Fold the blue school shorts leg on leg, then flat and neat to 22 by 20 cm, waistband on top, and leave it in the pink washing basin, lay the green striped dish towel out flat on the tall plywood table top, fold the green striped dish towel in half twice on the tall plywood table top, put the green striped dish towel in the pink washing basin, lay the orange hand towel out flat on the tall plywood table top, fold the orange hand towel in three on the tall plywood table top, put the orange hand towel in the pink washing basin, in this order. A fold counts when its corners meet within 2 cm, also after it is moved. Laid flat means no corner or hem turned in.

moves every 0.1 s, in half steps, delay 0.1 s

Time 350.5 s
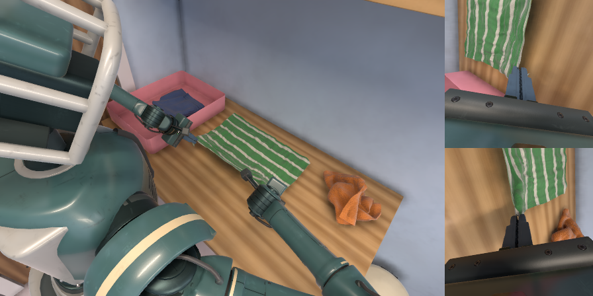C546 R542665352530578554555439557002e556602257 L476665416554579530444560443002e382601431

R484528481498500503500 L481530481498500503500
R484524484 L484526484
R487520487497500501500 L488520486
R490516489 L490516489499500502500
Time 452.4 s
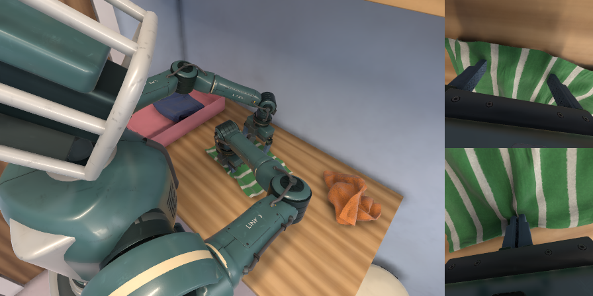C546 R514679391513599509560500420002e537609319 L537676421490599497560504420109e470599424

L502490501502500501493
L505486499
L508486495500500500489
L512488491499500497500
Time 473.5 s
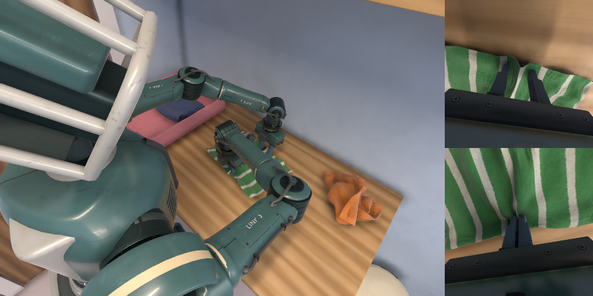C546 R514679391513599509560500420002e537609319 L548677415498600498560500420037e477601418

L499508497499502502506
L498508499
L497506501499500502505
L496506502
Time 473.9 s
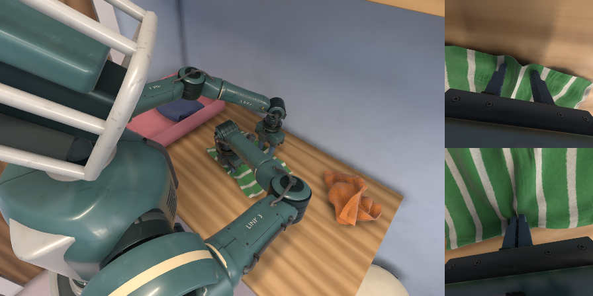C546 R514679391513599509560500420002e537609319 L548677414498600498560500420047e477601418

L495508504500500500505
L495508504
L495506504501500503505
L494506506501500503500
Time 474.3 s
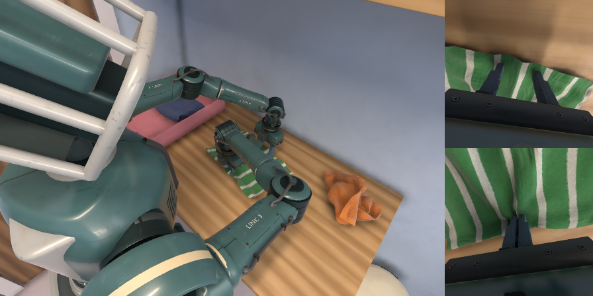C546 R514679391513599509560500420002e537609319 L547677415498600498560499420056e476601419

L495508504501500503505
L494508506
hold
L498506503
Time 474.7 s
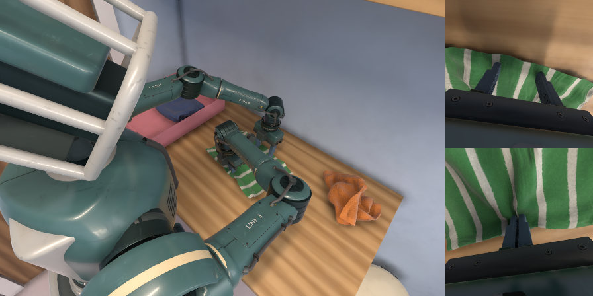C546 R514679391513599509560500420002e537609319 L547677416498600498560500420063e476601419

L498506503502500501497
L496506502502500501496
hold
L498506503501500503503
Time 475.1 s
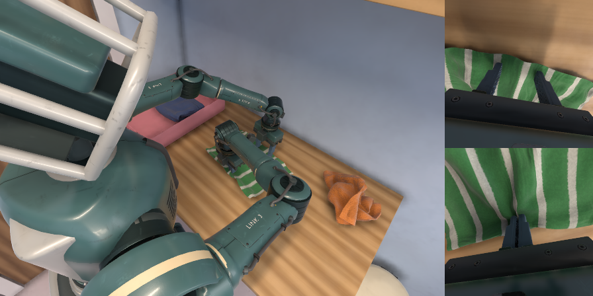C546 R514679391513599509560500420002e537609319 L546677416498600498560500420059e475601420

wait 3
L498508499
L498512499
hold
L497514501
L497516501501500503493
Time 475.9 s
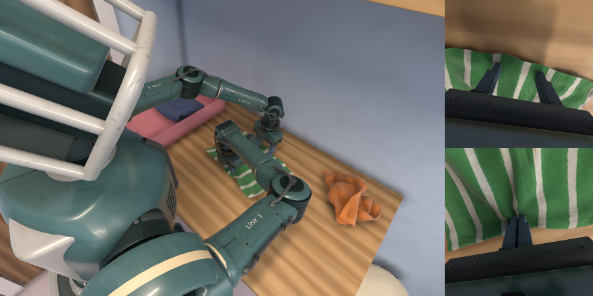C546 R514679391513599509560500420002e537609319 L546677416498600498560500420062e475601420

hold
L497516501501500503500
hold
L496516502501500503496
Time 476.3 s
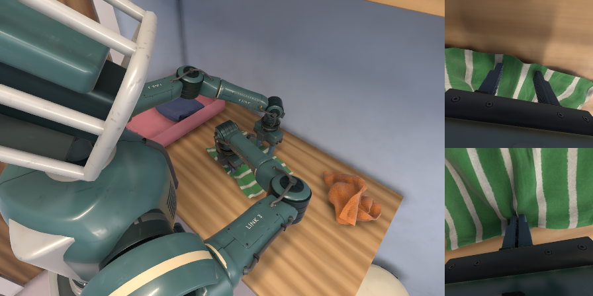C546 R514679391513599509560500420002e537610319 L547677416498600498560499420055e475601420

hold
hold
hold
L496516502501500503493
hold
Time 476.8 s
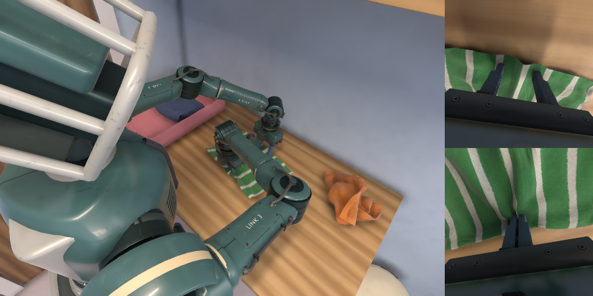C546 R514679391513599509560500420002e537610319 L547677416498600498560499420045e475601420

hold
hold
L497516501501500503495
hold
hold
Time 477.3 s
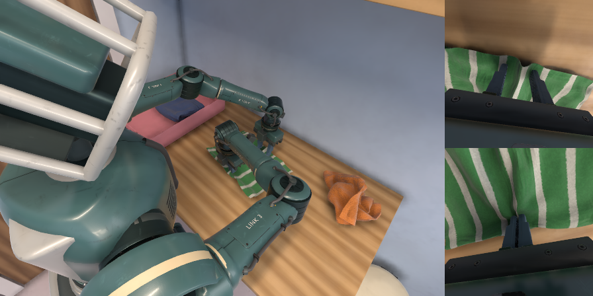C546 R514679391513599509560500420002e537610319 L547677416498600498560499420041e476601419

hold
L495516501501500503495
hold
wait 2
L496516502501500503494
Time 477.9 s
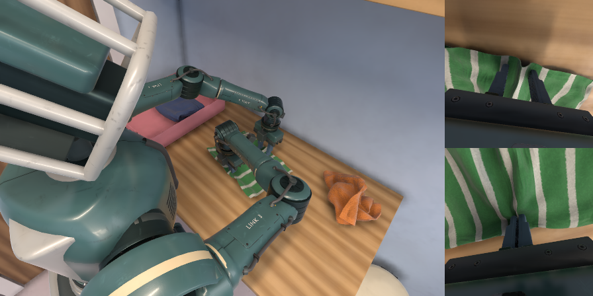C546 R514679391513599509560500420002e537610319 L547677416499600498560499420036e475601420

hold
hold
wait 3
L495518501500500504492
L496516500
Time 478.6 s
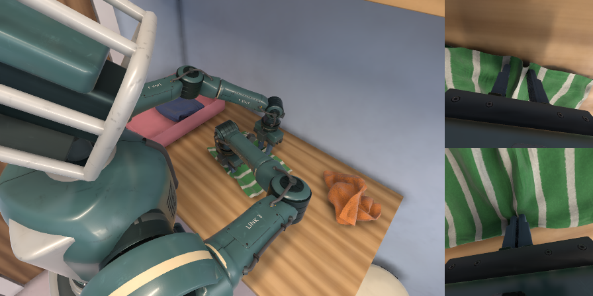C546 R514679391513599509560500420002e537610319 L547677416499600498560499420030e476601419

hold
hold
L495516501501500503495
hold
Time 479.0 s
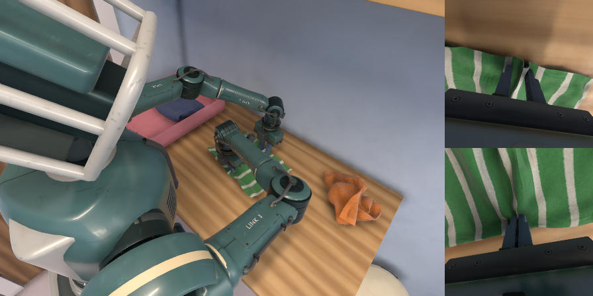C546 R514679391513599509560500420002e537610319 L547677416498600498560499420020e476601419

hold
hold
L496518502501500503492
hold
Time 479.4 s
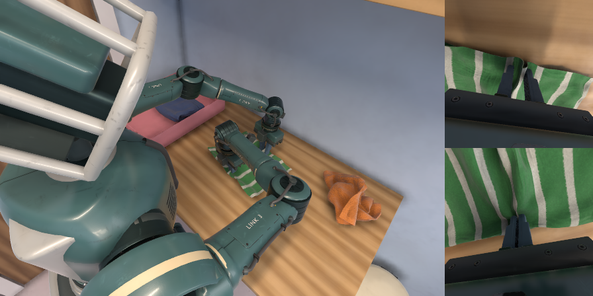C546 R514679391513599509560500420002e537609319 L547677416499600498560499420013e476601419

L495516501
hold
L495516501501498503495
hold
L495516504500500504500
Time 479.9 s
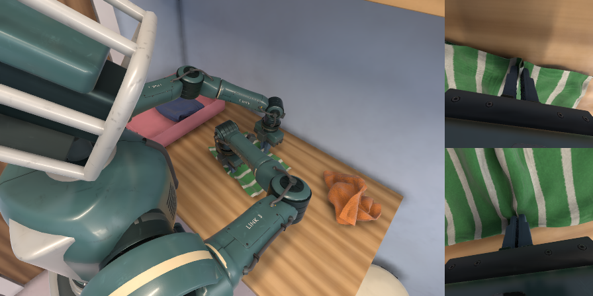C546 R514679391513599509560500420002e537610319 L547677415499600498560499420006e476601419

hold
L495518504
hold
hold
L495516504
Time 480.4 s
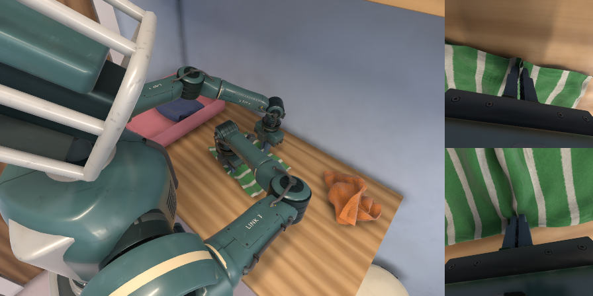C546 R514679391513599509560500420002e537610319 L547677415498600498560499420006e476601419

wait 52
R500502500 L495512504
R500494500 L496506502
R502482501499500502500 L496494502500500504500
R502470501498500503500 L496482502
R500460500498500503500 L498468499498500503495
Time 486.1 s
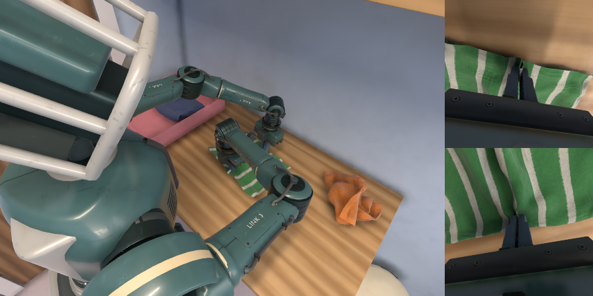C546 R514675391512599508560500420002e537608319 L547675416496600497560500420005e476600419

R500454500496500502500 L498460499498500503500
R500454500496500502500 L502458501498500503500
R499454502 L502458501498498503500
R497454501499500502500 L500458500
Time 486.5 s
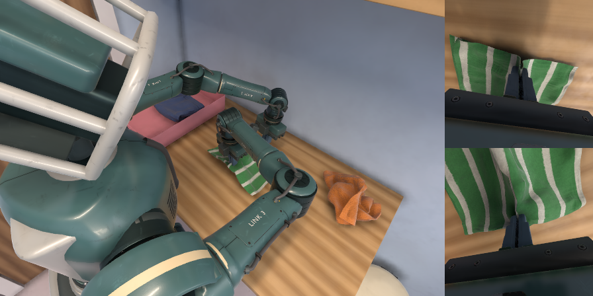C546 R514665392510599506560499420002e538603319 L546667416494600496560500420004e476596419

R497452501498500503500 L499456502499500502500
R497454501 L496458502498500503500
R498454503499500502500 L498456503
R496454502499498502500 L499456502499500502500
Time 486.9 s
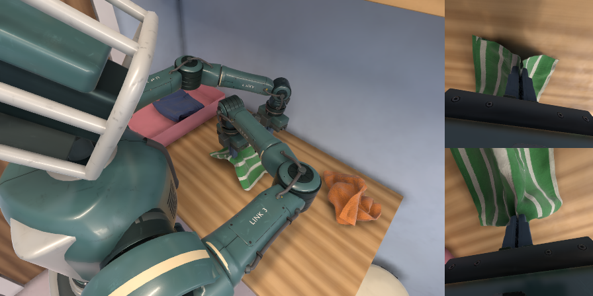C546 R513655392508600506560500420002e538598320 L546657416492600495560500420004e476592420

R499454502 L499456502499500502500
R500454500499498502500 L496456502499496502500
R500454500499496502500 L497456505500494500500
R498454499500494500500 L494454506500494500500
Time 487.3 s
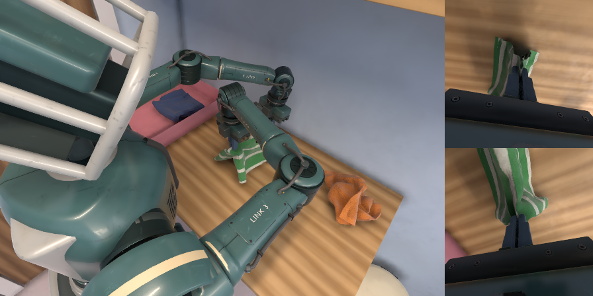C546 R513645392507600505562500421002e538593320 L545648417492599494562500421004e475587421

R498456499498494499500 L494454506500496500500
R500460500500494500500 L496458507500496500500
R500466500500496500500 L497466505500496500500
R500476500500498500500 L497476505500496500500
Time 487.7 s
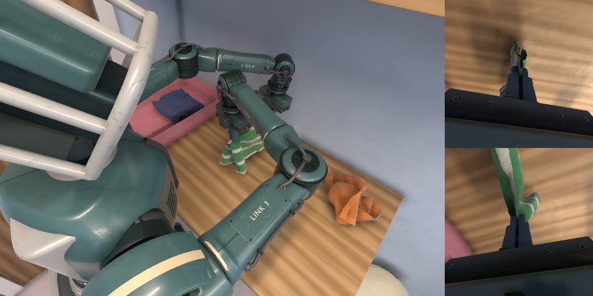C546 R513637392507600505565500424002e538588320 L544639418492599494564500423004e473583421

R500484500500498500500 L498484503
R500490500 L499490502500498500500
L500496500
hold
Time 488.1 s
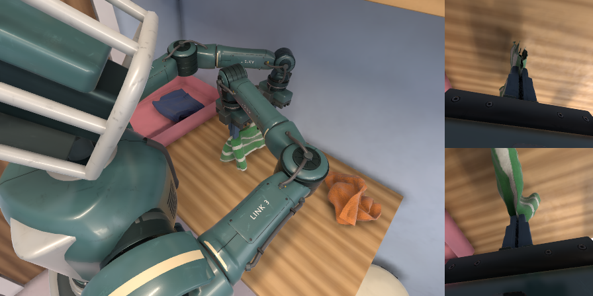C546 R513634392507600506565500424002e538587320 L544636418492599494565500424004e473582422

hold
hold
hold
hold
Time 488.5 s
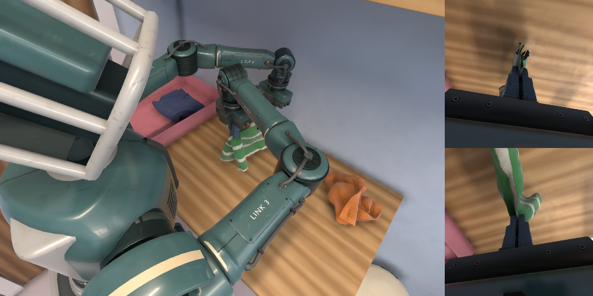C546 R513634392507600506565500424002e538587320 L544637418492599494565500424004e473582422

hold
hold
hold
hold
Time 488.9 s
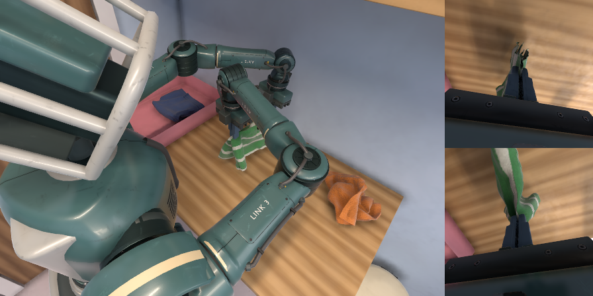C546 R513634392507600506565500424002e538587320 L544637418492599494565500424004e473582422

hold
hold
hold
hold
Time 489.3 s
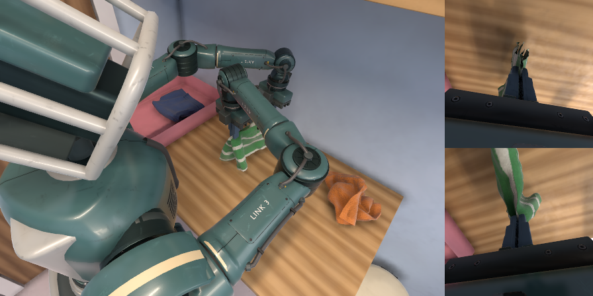C546 R513634392507600506565500424002e538587320 L544637418492599494565500424004e473582422

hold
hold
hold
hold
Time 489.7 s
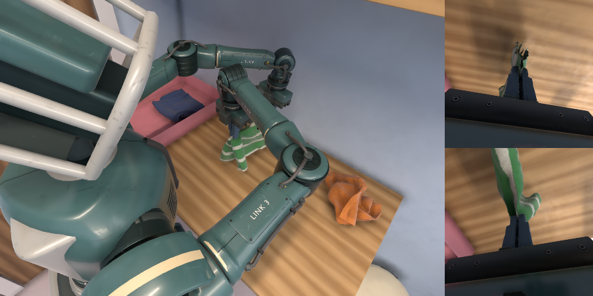C546 R513634392507600506565500424002e538587320 L544637418492599494565500424004e473582422

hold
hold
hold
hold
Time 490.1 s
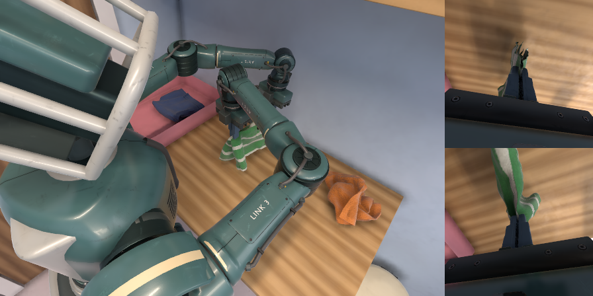C546 R513634392507600506565500424002e538587320 L544637418492599494565500424004e473582422

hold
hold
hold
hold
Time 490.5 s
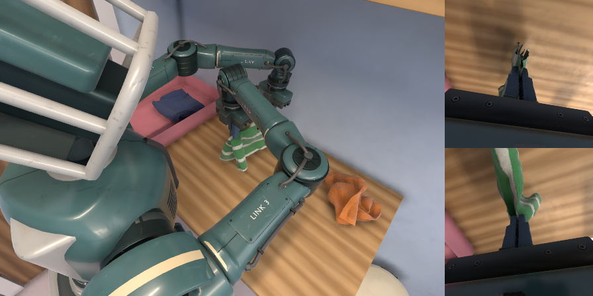C546 R513634392507600506565500424002e538587320 L544637418492599494565500424004e473582422

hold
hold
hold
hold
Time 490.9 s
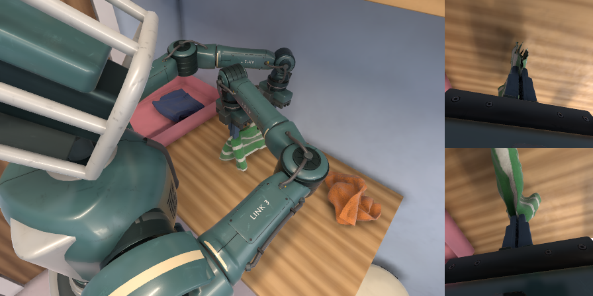C546 R513634392507600506565500424002e538587320 L544637418492599494565500424004e473582422

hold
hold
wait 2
R504500498498494499500 L500500504500496500500
R509500496498488499500 L498498508498490499500
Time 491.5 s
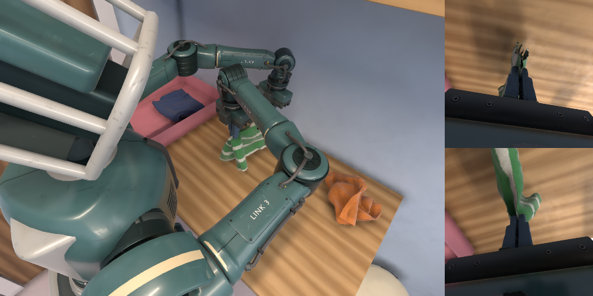C546 R513634392507600505567499425002e538587320 L544637419492599494566500425004e473582422

R516500493498484499500 L497498512499482497500
R521500492498478499500 L498496515498476496500
R530500492498470496500 L499496521498470496500
R536502494498464496500 L499498525498464496500
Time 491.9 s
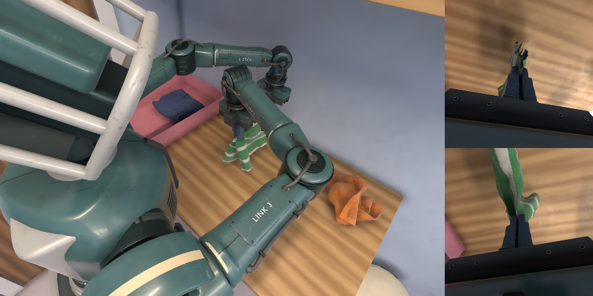C546 R518634391508600505578497437002e540587318 L544636422496599491578498437004e471582423

R543502495498462496500 L501498526498462496500
R545500499496462495500 L503498525497462493500
R550500502496464491500 L507500523497464489500
R552502506496464488500 L507502523497464486500
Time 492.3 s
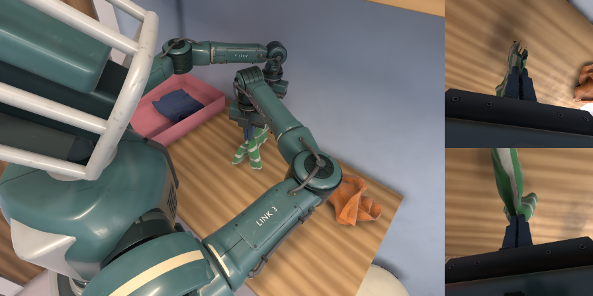C546 R527635390510599505592493460002e542586315 L544636427503599488591492460004e468582426

R558502509496464484500 L511502525496464484500
R560502513496464484500 L514504527496466484500
R562502516496464484500 L517504526496466484500
R565504520496466484500 L517504526496466484500
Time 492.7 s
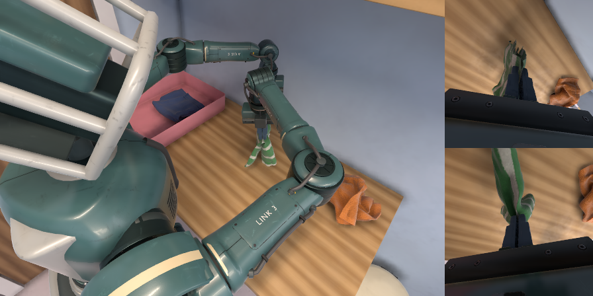C546 R540635392520598506597482486002e542585315 L547636433518598488597481485004e463584430

R564504522500466481500 L518504525499466483500e478500513
R560506520501468479500 L520504521501468479500e473498514
R562506521502470478500 L521504520503470476500
R558506523503470476500 L521506520504470477500
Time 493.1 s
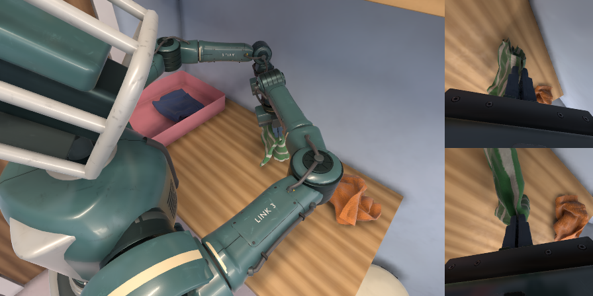C546 R553637397531594512594468509002e542585315 L551637437534594494594466508004e458584433

R559506526505470475500 L521508520504472477500
R558506523505472475500 L520508517505472475500
R550506521505476480500 L519506516503476479500
R542506520503480483500 L516504512501480482500
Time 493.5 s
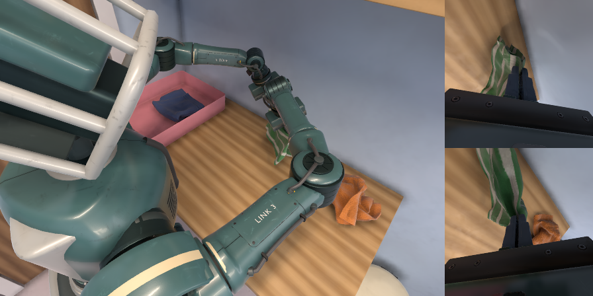C546 R565638402543587522584452526002e543586314 L556639441549587505584451525004e453585435

R533504515503486488500 L514504508501486487500
R522502511501490491500 L509502505503490490500
R511500504501494494500 L505500503
L502498501501498498500
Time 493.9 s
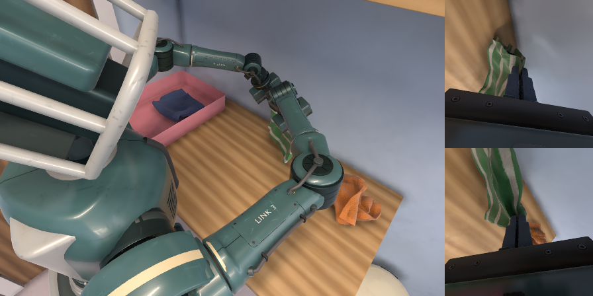C546 R570639404547584527578446532002e543587314 L558639442555583510578445530004e453585435

hold
R500500500
hold
hold
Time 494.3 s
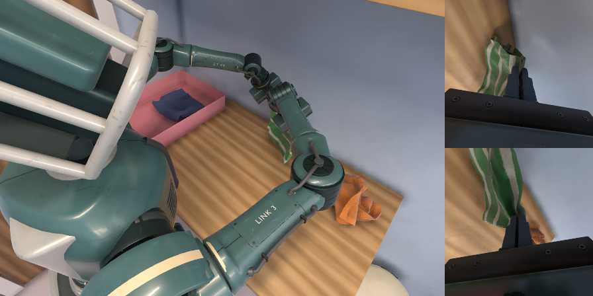C546 R570639404548584527578445532002e543587314 L558639442555583510578445531004e453585435

hold
hold
hold
hold
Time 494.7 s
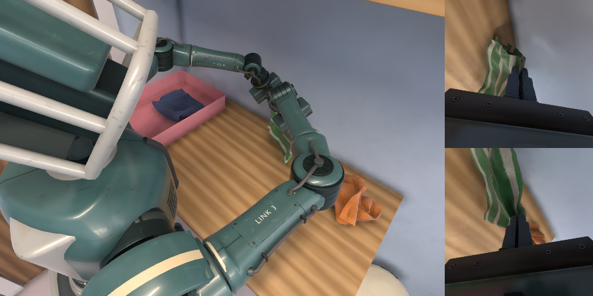C546 R570639404548584527578446532002e543587314 L558639442555583510578445531004e453585435

hold
hold
hold
hold
hold
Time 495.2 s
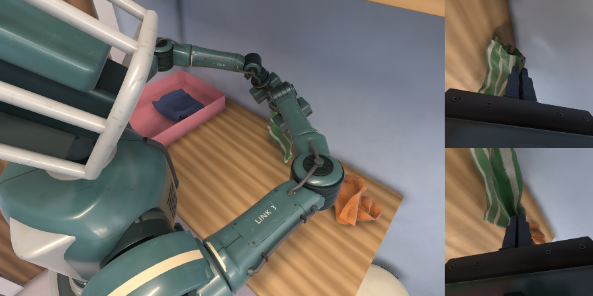C546 R570639404548584527578446532002e543587314 L558639442555583510578445531004e453585435

hold
hold
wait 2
B495500502
B486499507
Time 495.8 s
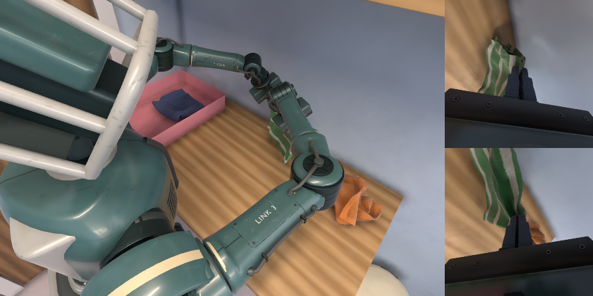C546 R570639404547584527578446532002e543587314 L557639442555583510578445531004e452585435

B474497512
B462496517
B452495521
B444494525
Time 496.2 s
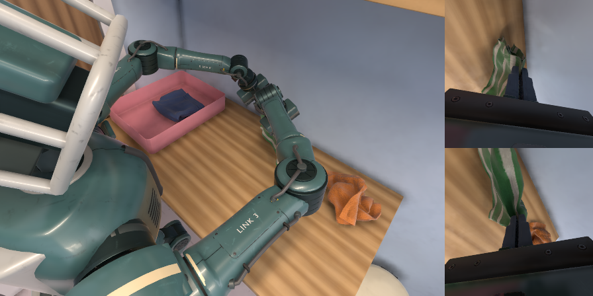C546 R554639401546584529576446535002e531587310 L539639439554583512576445534004e434585426

B438493528
B434492530
B433492531
B434492530
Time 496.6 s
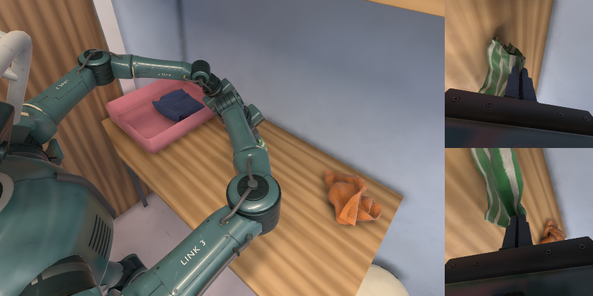C546 R524639393544584533573445542002e509587300 L506639429553583517573445541004e403585408

B437493529
B443494526
B451494522
B460495518
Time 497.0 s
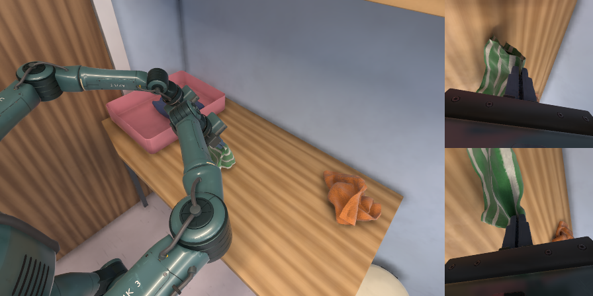C546 R498638383541583537569445547002e490587290 L477639418552583521569445546004e376585389

B471497514
B483499508
hold
hold
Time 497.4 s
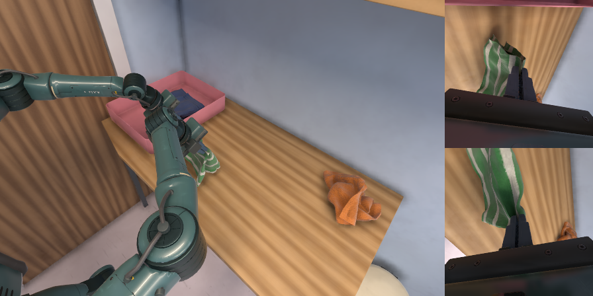C546 R489638380540583538568445549002e484587286 L467639414551583523568445548004e367585382

hold
hold
hold
hold
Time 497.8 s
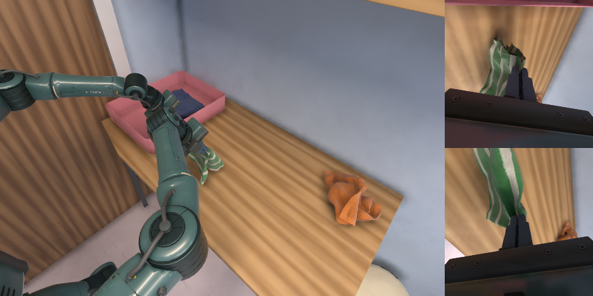C546 R489639380540584538568445549002e484587286 L468639414551583523568445548004e368585382

hold
hold
hold
hold
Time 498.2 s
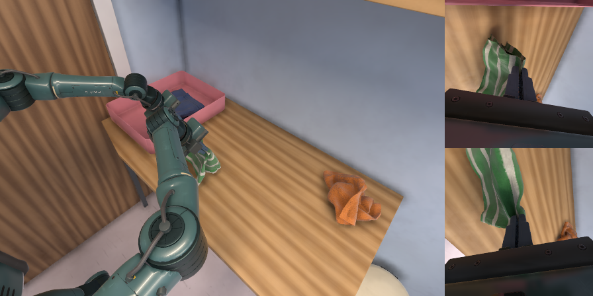C546 R489639380540584538568445549002e484587286 L468639414551583523568445548004e367585382

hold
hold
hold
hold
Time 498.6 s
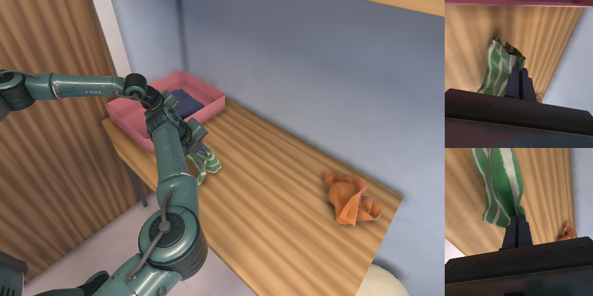C546 R489639380540584538568445549002e484587286 L468639414551583523568445548004e367585382

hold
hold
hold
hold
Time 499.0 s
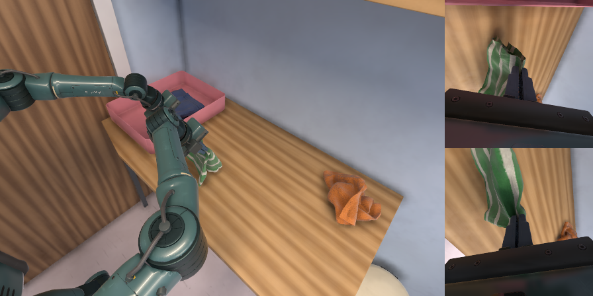C546 R489639380540584538568445549002e484587286 L468639414551583523568445548004e367585382

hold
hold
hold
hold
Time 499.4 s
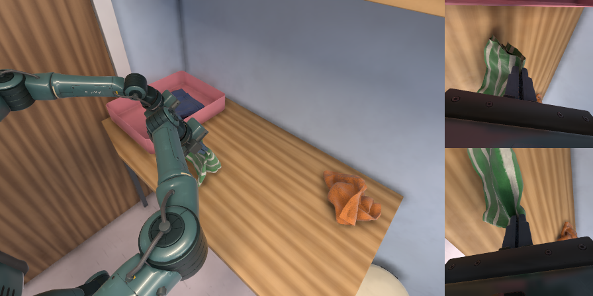C546 R489639380540584538568445549002e484587286 L468639414551583523568445548004e367585382

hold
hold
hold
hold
